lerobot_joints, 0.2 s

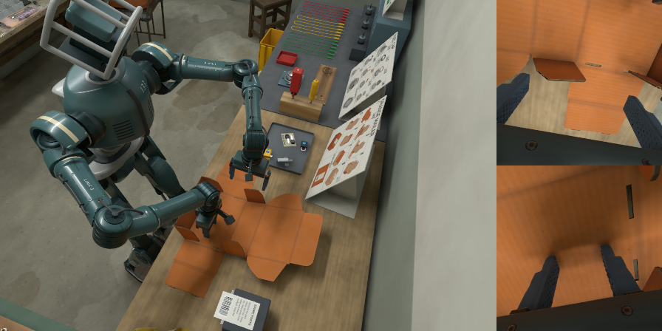R joints 86 25 -109 96 -96 70 -116, 442 -80 15, 0 0 -100, 14 -99 0, 49. L joints 92 24 -97 85 95 -86 -22, 495 90 129, -5 0 -100, -99 -15 5, 109. Torso joints 379. Base. Camera 804 -584 1100, -27 58 -77, 88 47 5
{"right_j1.pos": 86.0, "right_j2.pos": 24.9, "right_j3.pos": -108.9, "right_j4.pos": 95.6, "right_j5.pos": -95.9, "right_j6.pos": 69.7, "right_j7.pos": -115.8, "right_grip.pos": 45, "left_j1.pos": 92.4, "left_j2.pos": 24.4, "left_j3.pos": -96.7, "left_j4.pos": 84.6, "left_j5.pos": 95.4, "left_j6.pos": -86.0, "left_j7.pos": -21.9, "left_grip.pos": 99, "t1.pos": 378.7, "forward.pos": 0.0, "left.pos": 0.0, "turn_left.pos": 0.0}

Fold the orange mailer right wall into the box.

{"right_j1.pos": 84.8, "right_j2.pos": 24.9, "right_j3.pos": -109.4, "right_j4.pos": 94.7, "right_j5.pos": -96.5, "right_j6.pos": 68.4, "right_j7.pos": -116.2, "right_grip.pos": 45, "left_j1.pos": 92.1, "left_j2.pos": 24.3, "left_j3.pos": -96.7, "left_j4.pos": 84.1, "left_j5.pos": 95.4, "left_j6.pos": -85.9, "left_j7.pos": -22.2, "left_grip.pos": 99, "t1.pos": 378.5, "forward.pos": 0.0, "left.pos": 0.0, "turn_left.pos": 0.0}
